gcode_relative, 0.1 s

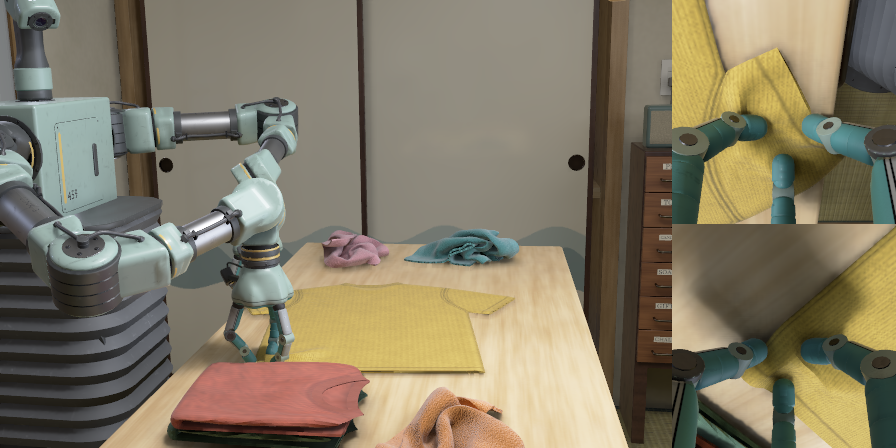R 500 -203 834, 0 0 -100, 91 42 0, 30, tips 0 -23 145, 20 11 145, -20 11 145. L 405 93 835, 0 0 -100, -87 -50 0, 30, tips 0 24 146, 19 -12 145, -19 -12 145. Base. Camera 850 -1367 1290, -19 96 -20, 98 19 -3

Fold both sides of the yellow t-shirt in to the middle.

T1 G91 G1 X0.0 Y0.0 Z0.0 A0.0 B0.0 C0.0 S22.9
T1 M100 (thumb) 0.0 1.3 -1.0
T2 G91 G1 X0.7 Y-0.4 Z0.7 A0.0 B0.0 C0.0 S40.3
T2 M100 (thumb) 0.0 -4.5 -0.2
T2 M100 (index) -3.6 1.7 -0.3
T2 M100 (middle) 5.2 2.0 -0.5
